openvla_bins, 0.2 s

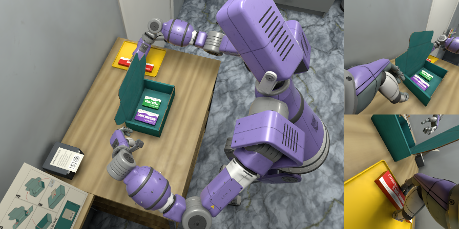R -184 -263 1404, -47 29 84, -29 84 -45, 53, tips 15 13 125, 24 81 126, 6 81 125, -10 40 66. L -149 87 1060, 40 0 92, 75 58 -33, 34, tips 15 -22 125, 24 -71 126, 6 -71 125, -10 -40 66. Base. Camera 1994, -2 -47 -88

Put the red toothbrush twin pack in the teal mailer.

128 127 129 128 128 128 143 128 128 128 128 128 128 128 128 128 128 128 128 128 128 128 128 128 128 90 128 128 128 128 128 128 128 128 128 128 128 128 128 128 128
